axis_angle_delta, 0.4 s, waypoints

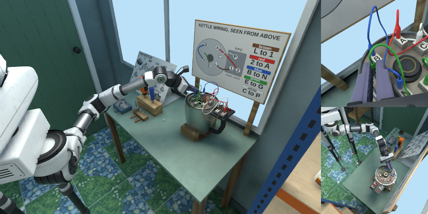R 870 279 240, 84 -3 -54, -4 -100 -1, 7. Base. Camera 503 -428 726, 19 78 -60, 96 -27 -5

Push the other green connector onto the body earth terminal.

position: 0.1 0.0 -1.8; rotation: -0.15 0.99 0.04 0.9; gripper: 0.0
base: 0.0 0.0 0.0
